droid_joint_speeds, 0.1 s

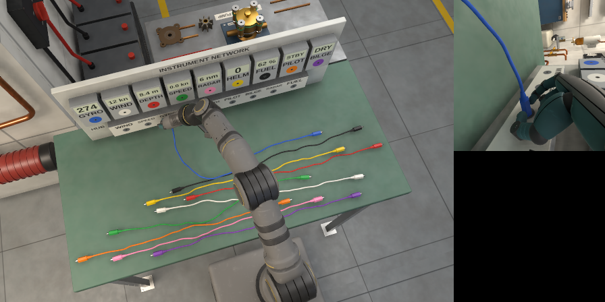R joints -7 49 2 73 60 39 -139, 647 176 74, 56 2 -83, -4 100 0, 11, tips 19 23 90, 15 56 92, 5 37 54. Torso joints 579. Base. Camera 70 149 1181, 35 -10 -93, -29 -96 -1

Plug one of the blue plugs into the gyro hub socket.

[-0.04, -0.21, -0.04, 0.09, -0.08, 0.07, 0.15, 0.82, 0.000, 0.000, 0.000, -0.013, 0.002, -0.005, 0.000, -0.004, 0.012, 0.000, 0.000, 0.000, 0.00]
